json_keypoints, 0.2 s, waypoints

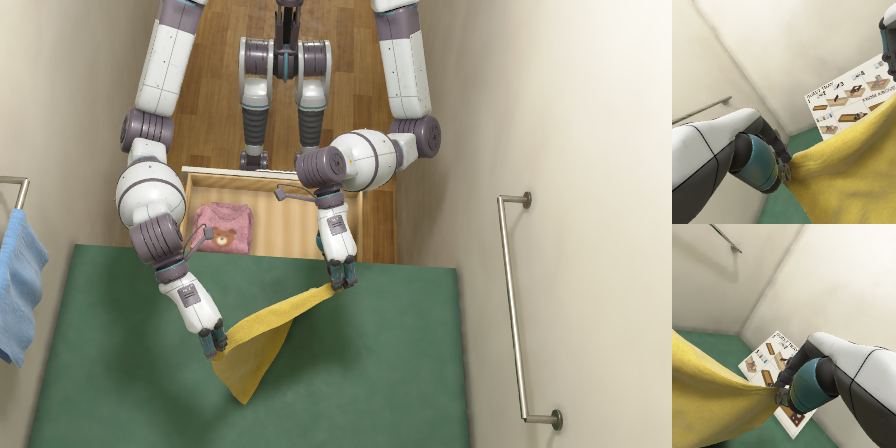R 867 -175 1096, 36 17 -92, 82 40 40, 0, tips 22 49 154, 32 66 155, 6 63 153. L 728 89 1095, 39 12 -91, -87 -28 -41, 0, tips 23 -51 152, 30 -70 153, 6 -64 154. Base. Camera 1246 -87 2385, -45 13 -88, 6 99 11
{"right": {"points": [823.5, -195.6, 1205.3, 858.9, -178.8, 1091.5, 875.4, -170.8, 1099.5], "thumb": [22.2, 48.6, 153.8], "index": [31.9, 65.7, 155.4], "middle": [6.0, 62.6, 153.4]}, "left": {"points": [682.0, 74.5, 1204.3, 719.8, 86.4, 1090.6, 737.2, 92.0, 1098.8], "thumb": [23.2, -50.8, 151.5], "index": [30.3, -69.8, 153.1], "middle": [6.1, -64.5, 153.5]}, "base": [0.0, 0.0, 0.000]}

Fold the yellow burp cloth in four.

{"right": {"points": [839.8, -186.4, 1227.0, 878.1, -168.5, 1114.3, 894.3, -160.5, 1122.9], "thumb": [24.3, 76.5, 142.6], "index": [28.9, 46.7, 147.2], "middle": [6.6, 56.2, 150.1]}, "left": {"points": [699.7, 85.4, 1226.9, 739.5, 97.6, 1113.9, 756.7, 103.3, 1122.4], "thumb": [24.2, -71.2, 142.8], "index": [29.5, -57.1, 148.3], "middle": [6.8, -58.1, 150.5]}}
